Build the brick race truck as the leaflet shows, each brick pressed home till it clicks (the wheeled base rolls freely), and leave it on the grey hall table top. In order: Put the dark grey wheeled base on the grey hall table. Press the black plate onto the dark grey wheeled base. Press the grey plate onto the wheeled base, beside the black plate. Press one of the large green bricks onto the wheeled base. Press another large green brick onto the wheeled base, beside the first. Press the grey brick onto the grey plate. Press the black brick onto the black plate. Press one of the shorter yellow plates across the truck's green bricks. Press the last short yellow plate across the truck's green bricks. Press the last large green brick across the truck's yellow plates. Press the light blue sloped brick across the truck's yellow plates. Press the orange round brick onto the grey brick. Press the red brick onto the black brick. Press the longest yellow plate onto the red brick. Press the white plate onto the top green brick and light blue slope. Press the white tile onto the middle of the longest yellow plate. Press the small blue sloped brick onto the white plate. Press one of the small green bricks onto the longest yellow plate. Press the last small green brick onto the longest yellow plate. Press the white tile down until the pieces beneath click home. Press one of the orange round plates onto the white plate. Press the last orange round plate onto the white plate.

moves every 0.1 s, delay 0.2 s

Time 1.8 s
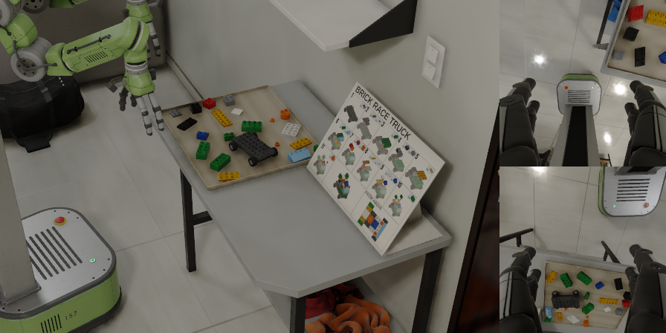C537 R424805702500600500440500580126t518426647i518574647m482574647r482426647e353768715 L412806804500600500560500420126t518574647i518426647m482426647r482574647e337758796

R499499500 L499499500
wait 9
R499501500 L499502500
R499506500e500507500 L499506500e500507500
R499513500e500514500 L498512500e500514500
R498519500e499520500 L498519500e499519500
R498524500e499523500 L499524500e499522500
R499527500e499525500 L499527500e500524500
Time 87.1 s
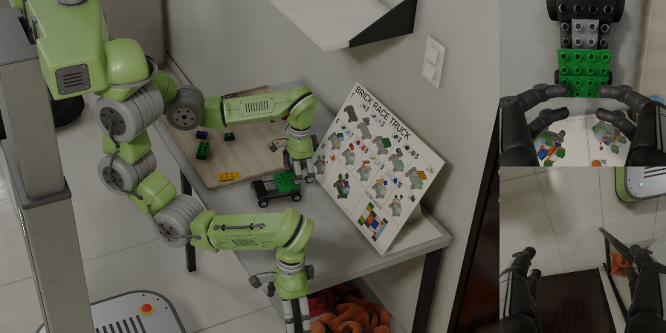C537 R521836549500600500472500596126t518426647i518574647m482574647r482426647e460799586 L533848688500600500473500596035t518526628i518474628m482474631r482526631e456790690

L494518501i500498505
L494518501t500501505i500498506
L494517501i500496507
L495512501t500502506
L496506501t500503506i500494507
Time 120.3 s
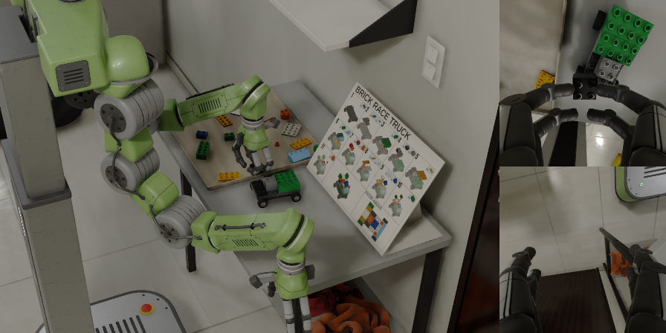C537 R522836549500600500472500596126t518426647i518574647m482574647r482426647e460800586 L501839684499600501547501412025t519523631i518482630m482486629r482514628e427795689

L499502492499512500500
L499501497500506500500
hold
hold
hold
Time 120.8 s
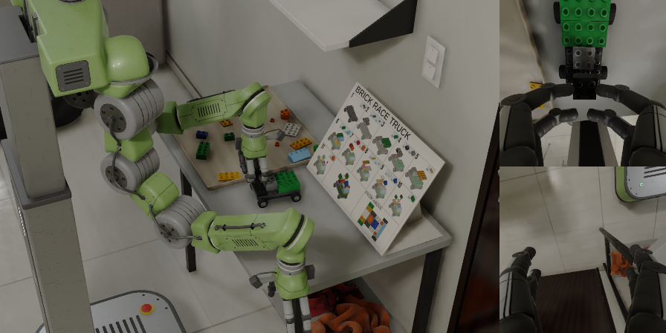C537 R522836549500600500472500596126t518426647i518574647m482574647r482426647e460800586 L501840680500600500526500404025t519523631i518482630m482486629r482514628e427795688

L499501502498499499500
L500503503497499499500
L499506503
L499507501
L499508501
L500507500
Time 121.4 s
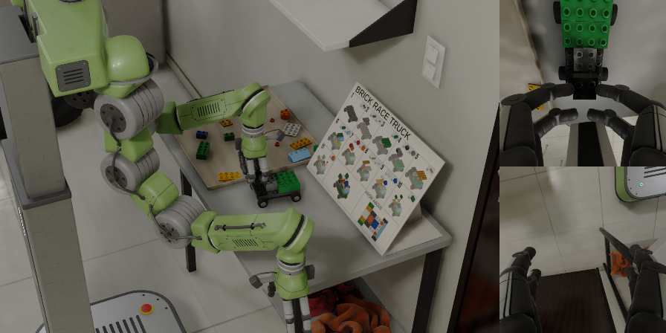C537 R522836549500600500472500596126t518426647i518574647m482574647r482426647e460800586 L502842680501600498527498404025t519523631i518482630m482486629r482514628e426796688

L500506500
L499506501
hold
L499501501
L499501500
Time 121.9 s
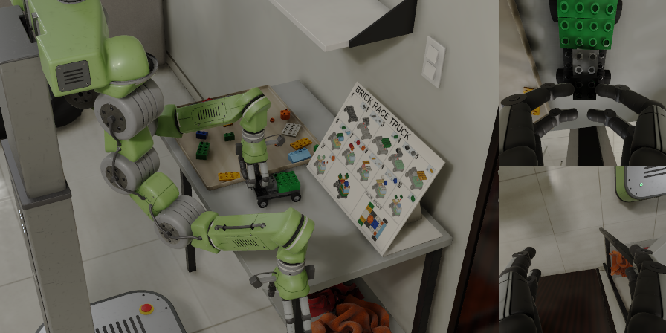C537 R522836549500600500472500596126t518426647i518574647m482574647r482426647e460800586 L502846680500600498527498404025t519523631i518482630m482486629r482514628e426798688

L499502500
L499502500
L499503500
L498506501
L498508501
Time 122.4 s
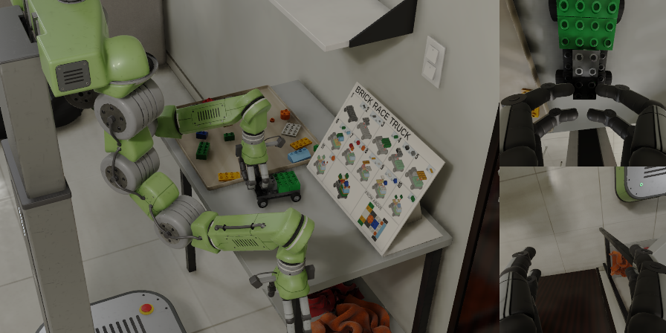C537 R522836549500600500472500596126t518426647i518574647m482574647r482426647e460800586 L502847680501600498527498404025t519523631i518482630m482486629r482514628e426798688

L497509501
L497509501t500496498i500504499
hold
hold
hold
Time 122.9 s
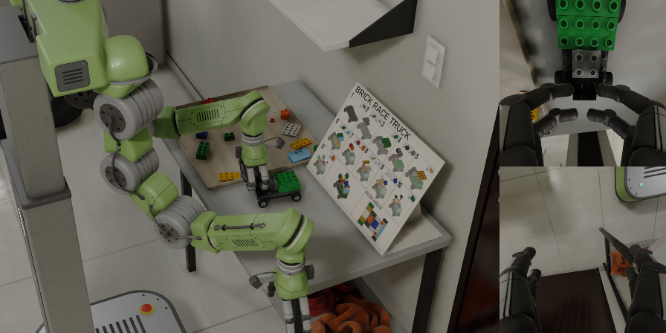C537 R522836549500600500472500596126t518426647i518574647m482574647r482426647e460800586 L502848680502600498527497404026t518523629i518481629m482486629r482514628e425799689

L497504500t500498500i500502501
L498501500t500500501i500501500
L498500501t500501500i500499500m500499500r500501500
Lt500502500i500498500m500498500r500502500
L498500500t500503500i500497500m500497500r500503500
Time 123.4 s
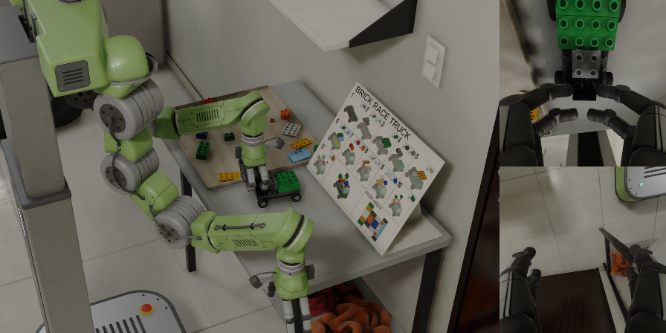C537 R522836549500600500472500596126t518426647i518574647m482574647r482426647e460800586 L502848680501600498527498404026t518523629i518481629m482486629r482514628e425799688

Lt500504500i500496500m500496500r500504500
Lt500505501i500495501m500490501r500509501
Lt500501501r500509502
Lt500499501m500492502
L499498501i500498501r500504501
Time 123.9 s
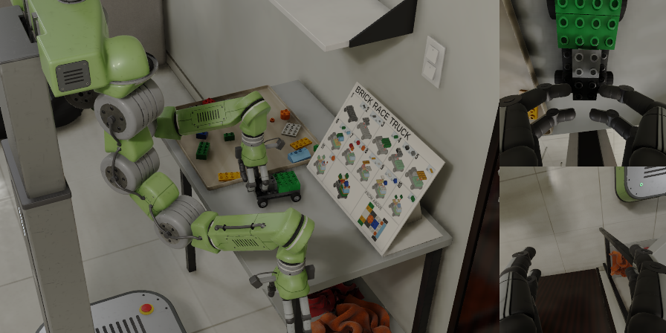C537 R522836549500600500472500596126t518426647i518574647m482574647r482426647e460800586 L502848680501600498527498404037t518529630i518476630m482478629r482522629e425798688

hold
hold
hold
L499497500
L499495500
L499491500
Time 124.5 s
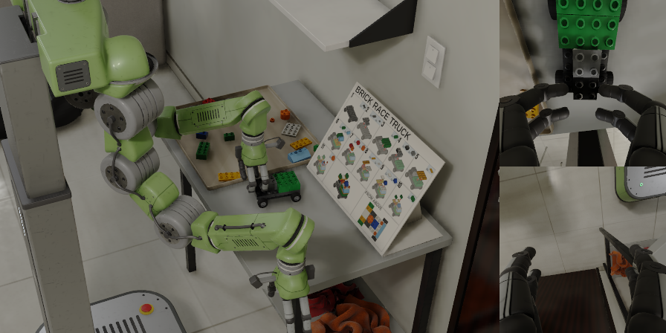C537 R522836549500600500472500596126t518426647i518574647m482574647r482426647e460800586 L502848680501600498527498404036t519527630i518474630m482474631r482526630e426798688

L499488501i500499500m500499500r500501500
L496490505500501500500
L493494511500502500500
L487498519500504500500
L481501528501505500500
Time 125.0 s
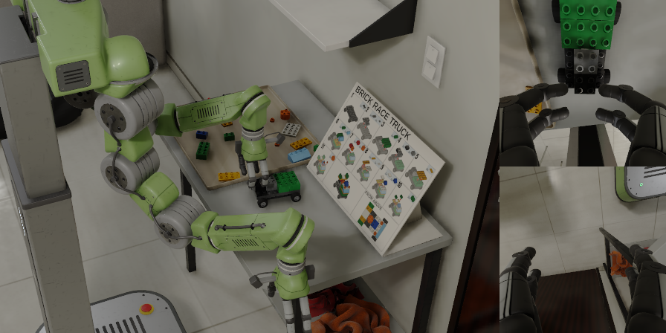C537 R522836549500600500472500596126t518426647i518574647m482574647r482426647e460800586 L501844682501600498526498404037t519527630i518474630m482474631r482526630e425797689

L474506540501506500500
L470510547501508500500
L472511543501507501500
L478510534501506501500
L485508523502504500500
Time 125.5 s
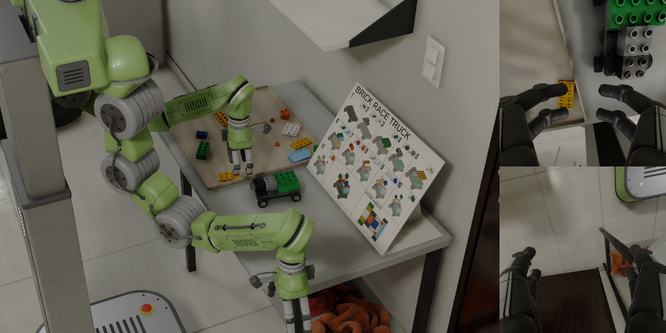C537 R522836549500600500472500596126t518426647i518574647m482574647r482426647e460800586 L489846700501600498515498401037t519527630i518473630m482473631r482526630e412799693

L491506514501502500500
L495503507
hold
hold
hold
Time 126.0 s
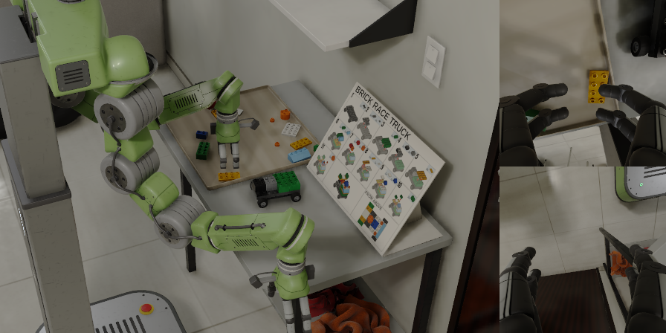C537 R522836549500600500472500596126t518426647i518574647m482574647r482426647e460800586 L483849709500600499511499401037t519527630i518473630m482473631r482526630e409800694

L499505500
L499511500
L499513499
L499512500501501500500
L499512500
